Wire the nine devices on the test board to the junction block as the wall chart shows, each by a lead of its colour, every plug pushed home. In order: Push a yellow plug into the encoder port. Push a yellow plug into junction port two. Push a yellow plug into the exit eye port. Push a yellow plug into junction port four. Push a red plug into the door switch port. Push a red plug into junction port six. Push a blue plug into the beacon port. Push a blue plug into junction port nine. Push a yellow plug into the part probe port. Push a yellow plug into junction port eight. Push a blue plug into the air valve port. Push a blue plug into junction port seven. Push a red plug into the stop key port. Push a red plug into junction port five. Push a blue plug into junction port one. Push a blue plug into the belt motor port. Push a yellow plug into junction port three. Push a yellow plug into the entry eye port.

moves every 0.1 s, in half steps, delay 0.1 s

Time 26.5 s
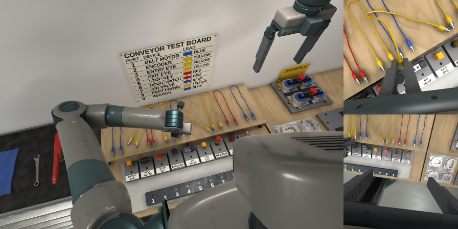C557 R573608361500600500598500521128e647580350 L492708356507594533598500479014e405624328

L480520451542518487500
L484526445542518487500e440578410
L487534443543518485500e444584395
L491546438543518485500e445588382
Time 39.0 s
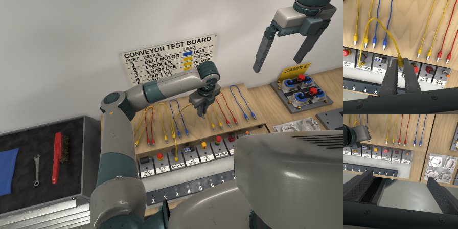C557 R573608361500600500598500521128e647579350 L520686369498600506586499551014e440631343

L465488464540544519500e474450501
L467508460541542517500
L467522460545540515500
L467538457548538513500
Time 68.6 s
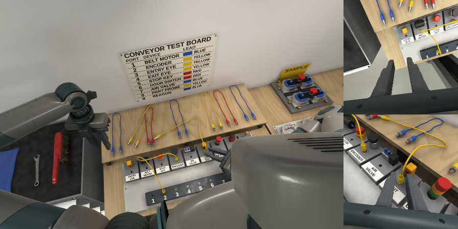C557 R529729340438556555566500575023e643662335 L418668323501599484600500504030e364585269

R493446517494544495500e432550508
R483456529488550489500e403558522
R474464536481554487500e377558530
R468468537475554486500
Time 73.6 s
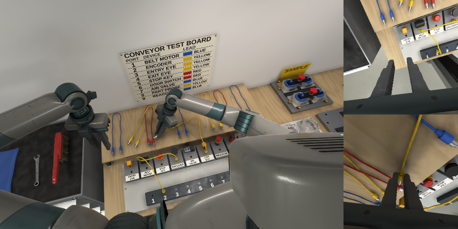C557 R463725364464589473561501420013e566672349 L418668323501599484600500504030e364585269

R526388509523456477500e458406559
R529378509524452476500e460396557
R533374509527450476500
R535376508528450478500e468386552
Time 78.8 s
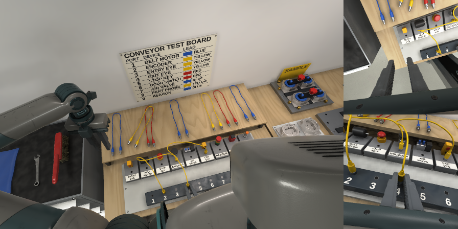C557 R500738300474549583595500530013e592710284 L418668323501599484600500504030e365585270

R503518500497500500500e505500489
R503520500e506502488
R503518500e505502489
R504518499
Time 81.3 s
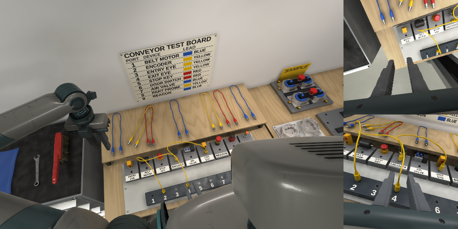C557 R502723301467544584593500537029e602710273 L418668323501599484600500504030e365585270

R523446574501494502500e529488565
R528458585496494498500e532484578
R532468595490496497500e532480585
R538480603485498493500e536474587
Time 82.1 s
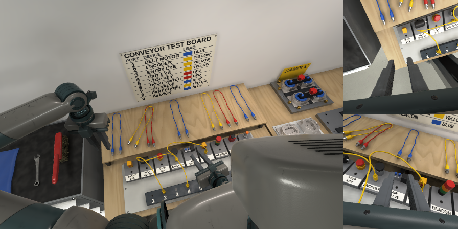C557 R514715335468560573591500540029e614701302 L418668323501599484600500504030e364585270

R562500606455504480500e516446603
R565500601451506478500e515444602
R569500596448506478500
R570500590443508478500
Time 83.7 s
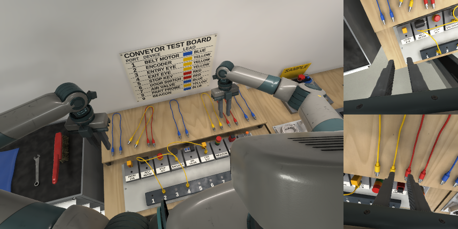C557 R557719386510592463597500525029e618651358 L418668323501599484600500504030e364585269

R528502519479504495500e460478523
hold
hold
hold
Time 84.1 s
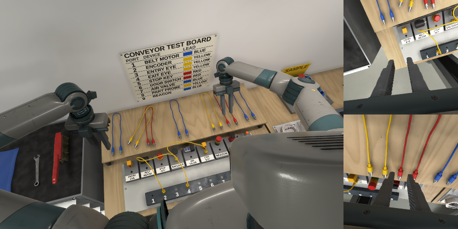C557 R561720389511587451597500522029e612646362 L418668323501599484600500504030e364585269

hold
R502500499500500500500
hold
hold
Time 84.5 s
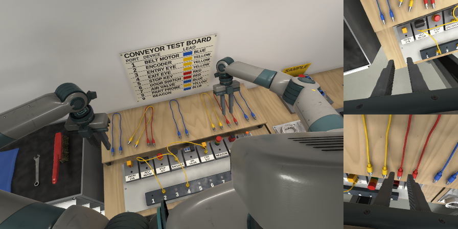C557 R561720390511587451597500522029e612646362 L418668323501599484600500504030e364585269

hold
hold
R505504482493500497500e489496505
R508512470485500496500e483494507
R510522459479502495500e480494509
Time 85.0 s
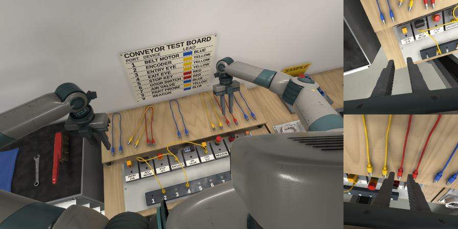C557 R561720389512586450597500522029e612646362 L418668323501599484600500504030e364585269

R510528459479502495500e476500507
R509536464482502495500e472510502
R509540471486500498500
R506536481492500499500
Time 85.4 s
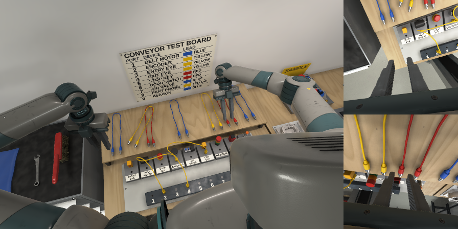C557 R562725382514579440598499522029e609646363 L418668323501599484600500504030e364585269

R505526489
hold
hold
R502500499
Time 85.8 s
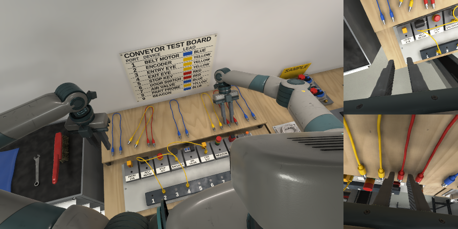C557 R563731380514576437598500522029e607649362 L418668323501599484600500504030e364585269

R500500497500500500470
hold
hold
R502498499
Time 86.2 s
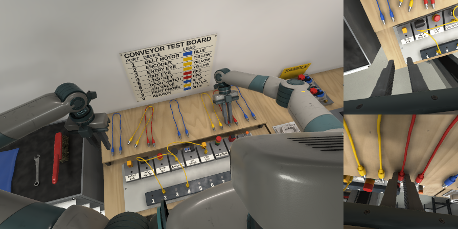C557 R563731380514576437598500522013e606649362 L418668323501599484600500504030e364585269

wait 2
R499484498510504503500
R493468497521508505500
R488452496532514507500
R481444491537518508500
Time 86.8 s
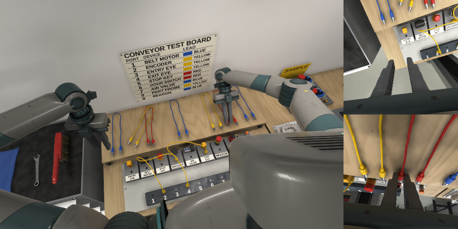C557 R562729380513580441598499520013e611647362 L418668323501599484600500504030e364585269

R474440487540520509500
R467442481542520507500
R464446476541520506500
R467452470541520503500
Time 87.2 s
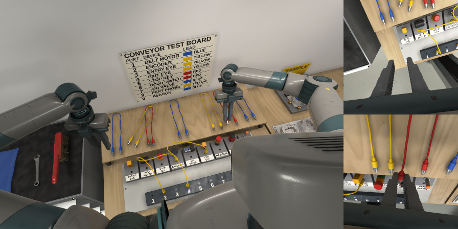C557 R557718378503594465600500508013e628641358 L418668323501599484600500504030e364585269

R474460467541520503500e540480487
R485466464543520502500
R496474463542518500500
R507480461542518497500
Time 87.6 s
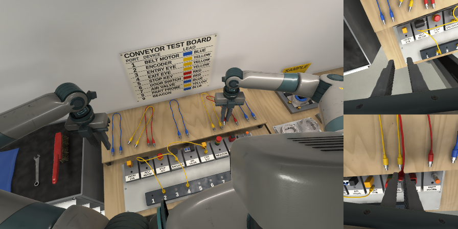C557 R553712374500599487600500497013e634638356 L418668323501599484600500504030e364585269

R517490461543518495500
R523498460543518495500
R529510458544516493500
R534520454544514493500
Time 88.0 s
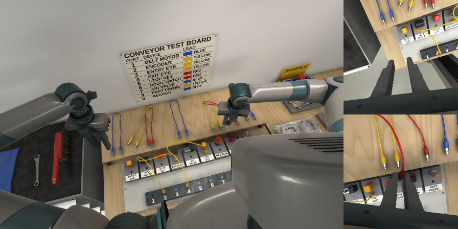C557 R555710366503599516599500485013e639641352 L418668323501599484600500504030e364585269

R537532452545512491500
R542544451545510491500
R542562449546504490500e488578462
R542574449546498490500e490584454
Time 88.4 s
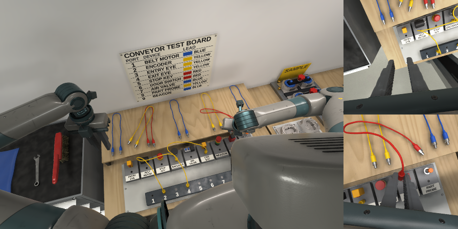C557 R561715359508592539598500478013e638649348 L418668323501599484600500504030e364585269

R532580455548492491500e488582452
R525576466546486492500e488574452
R514564478544482493500
R505548487538482495500
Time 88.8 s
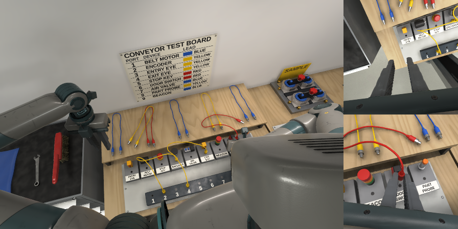C557 R567729352512577563598500481013e637663340 L418668323501599484600500504030e364585269

R501528494525488497500
hold
hold
hold
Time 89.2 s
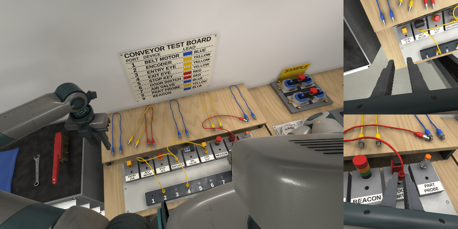C557 R567735350508565576599500490013e635670335 L418668323501599484600500504030e364585269

hold
R502502499
R499506498
R499510498
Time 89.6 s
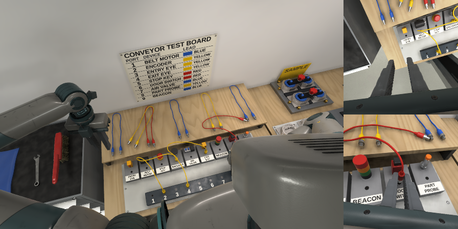C557 R567736350508565576599500489013e635670335 L418668323501599484600500504030e364585269

R499512498
R502512499
R502512499
R502514499500498500500
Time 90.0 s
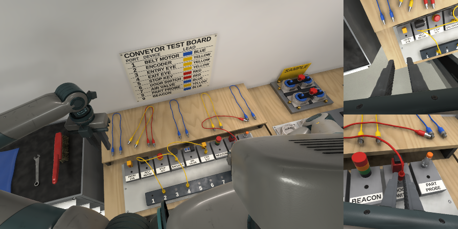C557 R567738350508564576599500489013e635671335 L418668323501599484600500504030e364585269

R502516499
R502516499e495500503
R502518499
R502520499
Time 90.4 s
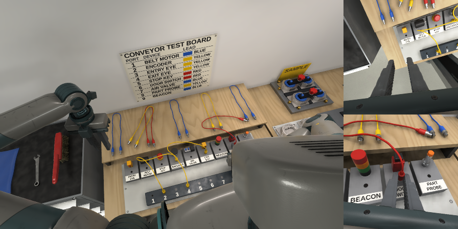C557 R567740350508564577599500490013e634671335 L418668322501599484600500504030e364585269

R502518499
hold
R502512499
R502508499
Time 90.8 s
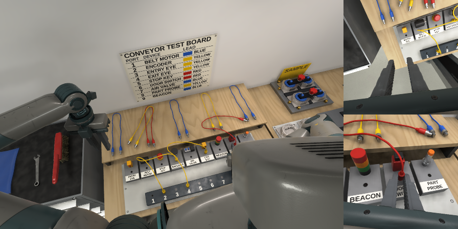C557 R567740350508563577599500490013e634672334 L418668322501599484600500504030e364585270

R502502499
R502498499
R502496499
hold
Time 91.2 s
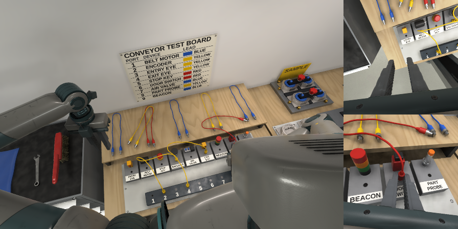C557 R567740350508564576599500490013e634671335 L418668323501599484600500504030e364585270

hold
hold
hold
R502498499
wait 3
R502498499500500500514
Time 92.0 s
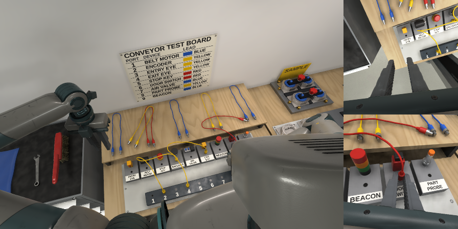C557 R567740350508565576600500490013e635671335 L418668323501599484600500504030e364585269

R502498499500500500510
hold
hold
R502496496498500501500
R501482494490498502500
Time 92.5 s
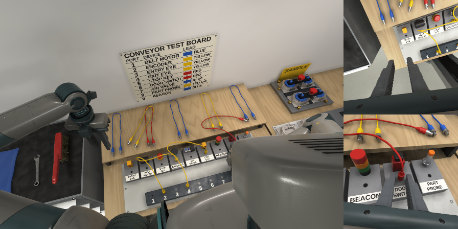C557 R567740350508565576600500490023e635671335 L418668323501599484600500504030e364585269

R500462493478496503500
R497450492461490503500e540428533
R498448494450486501507e549402542
R496444508442480501500e552378547
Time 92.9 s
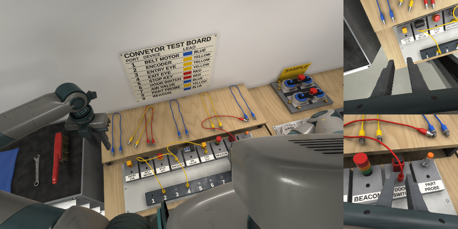C557 R567735350505573568600500492023e639665337 L418668323501599484600500504030e364585269

R495440521442476501500e550364543
R495432535444470497500
R497428541448466495500
R499434547451460493500
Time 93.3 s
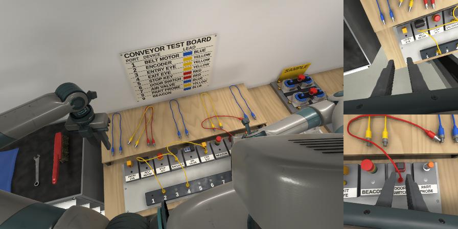C557 R566724354498593536600499509030e649637346 L418668323501599484600500504030e364585269

R502444552454458493500
R507458556459454490500
R511472558462452488500
R515486560465450485500
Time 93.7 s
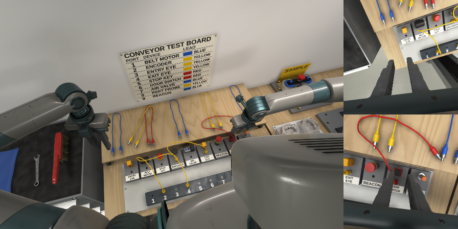C557 R567715362497599512595499532030e650624349 L418668323501599484600500504030e364585269

R518496561469448483500
R521504558472448481500
R523508557473446479500e430488546
R523514554478448479500e424494545
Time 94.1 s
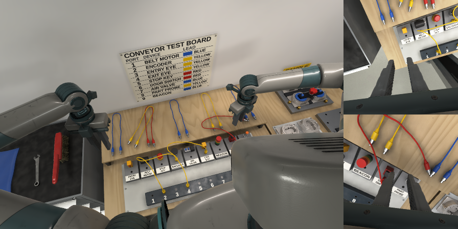C557 R570715374508599491578500562030e640618358 L418668323501599484600500504030e364585269

R523516554481450479500e427496542
R524520549485454479500
R523518547488458479500
R521518537492464481500
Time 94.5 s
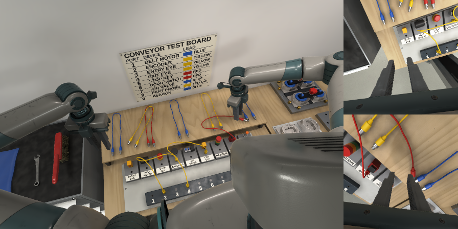C557 R574717383522596483559500581030e631618363 L418668323501599484600500504030e364585269

R516514530494472485500
R511510516
R506502508499492496500
R503500500
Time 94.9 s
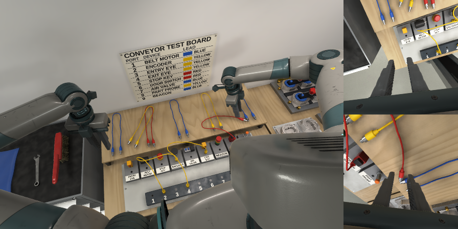C557 R576720389534593484543500590030e622620366 L418668323501599484600500504030e364585269

hold
hold
R513506494499500496490
R524514488496500491500
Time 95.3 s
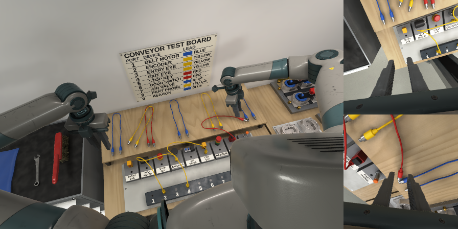C557 R576720389535592484542500591030e622620367 L418668323501599484600500504030e364585269

R532524483494500487500
R532530483492500486500
R529540485494500487500
R524544488495500489500
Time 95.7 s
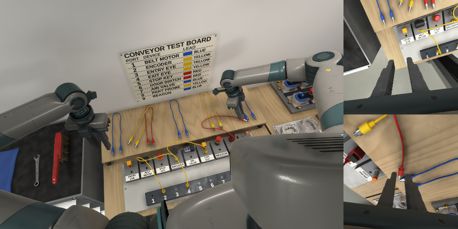C557 R581725386542589481542500591020e620623367 L418668323501599484600500504030e364585269

R514538492
R507526495
R503512498
hold
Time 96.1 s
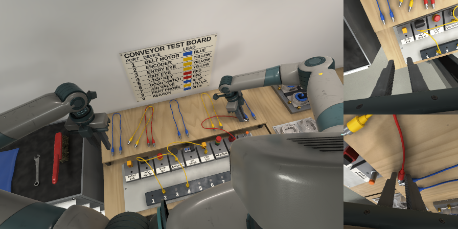C557 R584731385545587479542500591020e618627367 L418668323501599484600500504030e364585269

hold
R500500497502500499480
hold
hold
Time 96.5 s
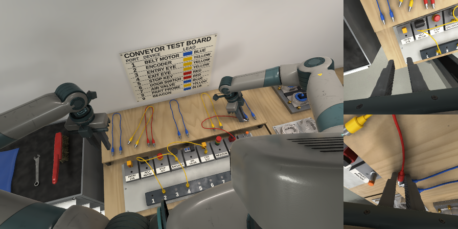C557 R584731385545587479542500591014e618627367 L418668323501599484600500504030e364585269

hold
hold
hold
hold
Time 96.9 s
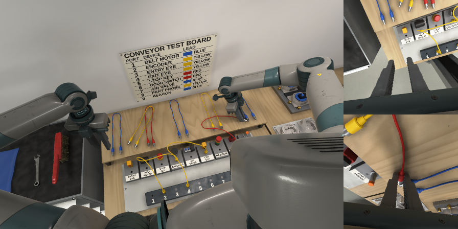C557 R584731385546587480542499591013e618627367 L418668323501599484600500504030e364585269

R497476500502498510500
R493452500505498518500e543460492
R487422502511496529500
R477404499514494537500
